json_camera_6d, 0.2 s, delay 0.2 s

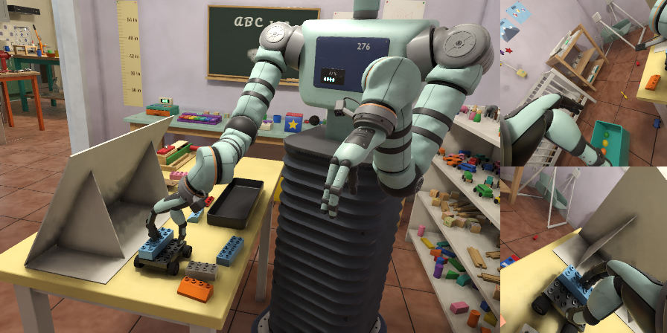R -178 154 711, -6 94 33, -96 -14 22, 43, tips 12 11 104, 18 67 105, 3 66 104. L 144 50 519, -5 94 33, 61 -23 75, 81, tips 13 10 103, 18 -89 104, 3 -90 105. Base. Camera 457, 5 -94 -33
{"right": {"position": [-0.178, 0.154, 0.711], "rotation": [-0.254, 0.303, -0.918, -0.965, -0.143, 0.220], "gripper": 0.043, "thumb": [0.012, 0.011, 0.104], "index": [0.018, 0.067, 0.105], "middle": [0.003, 0.066, 0.104]}, "left": {"position": [0.144, 0.050, 0.519], "rotation": [-0.788, -0.244, 0.565, 0.613, -0.234, 0.754], "gripper": 0.081, "thumb": [0.013, 0.010, 0.103], "index": [0.018, -0.089, 0.104], "middle": [0.003, -0.090, 0.105]}, "base": [0.000, 0.000, 0.000]}

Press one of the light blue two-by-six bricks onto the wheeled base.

{"right": {"position": [-0.177, 0.174, 0.720], "rotation": [-0.255, 0.306, -0.917, -0.965, -0.134, 0.224], "gripper": 0.044, "thumb": [0.012, 0.011, 0.104], "index": [0.017, 0.068, 0.105], "middle": [0.004, 0.069, 0.106]}, "left": {"position": [0.144, 0.051, 0.519], "rotation": [-0.788, -0.243, 0.566, 0.613, -0.234, 0.754], "gripper": 0.081, "thumb": [0.013, 0.010, 0.103], "index": [0.018, -0.089, 0.104], "middle": [0.003, -0.090, 0.105]}, "base": [0.000, 0.000, 0.000]}
